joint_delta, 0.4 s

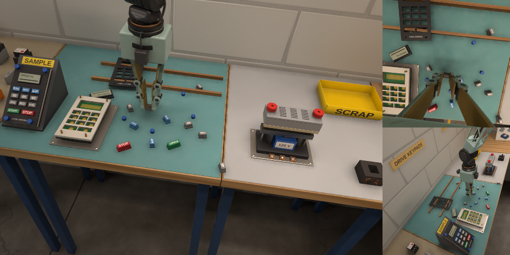R joints 22 37 113 0 30 -20, 677 -266 61, 0 0 -100, -4 -100 0, 21. Torso joints 146. Camera -35 -448 669, 71 5 -70, 13 -99 6

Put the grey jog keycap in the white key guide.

R451438569495494544494
